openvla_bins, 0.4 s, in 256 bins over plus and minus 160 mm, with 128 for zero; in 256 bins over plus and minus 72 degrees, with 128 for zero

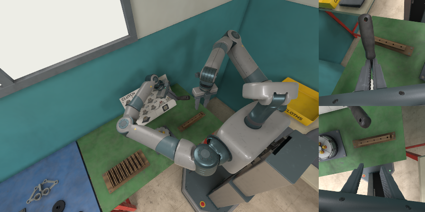R 261 2 925, 8 60 80, 97 -24 9, 46. L 126 -57 1101, 68 43 60, -31 90 -30, 6. Base. Camera 1065, -8 -60 -80

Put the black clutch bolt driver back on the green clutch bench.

129 127 128 128 128 128 91 148 103 146 131 122 145 0 128 128 128
